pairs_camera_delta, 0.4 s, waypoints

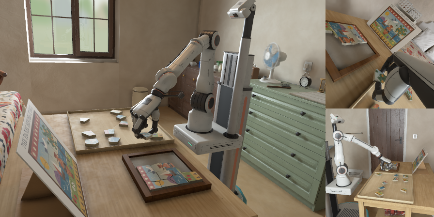R -80 132 1184, -8 95 29, -69 16 -71, 19, tips 24 39 154, 24 95 156, 9 64 89, -14 61 79, -31 60 72. Base. Camera 529, 7 -95 -30

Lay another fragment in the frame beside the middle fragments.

position x=+27 y=+48 z=-135 rotation rx=-1.9 ry=+19.1 rz=+6.4 grip=-16 thumb thumb_x=+1 thumb_y=+6 thumb_z=-2 index index_x=+1 index_y=-6 index_z=-2 middle middle_x=+0 middle_y=+0 middle_z=+0 ring ring_x=+0 ring_y=+0 ring_z=+0 little little_x=+1 little_y=+0 little_z=+0
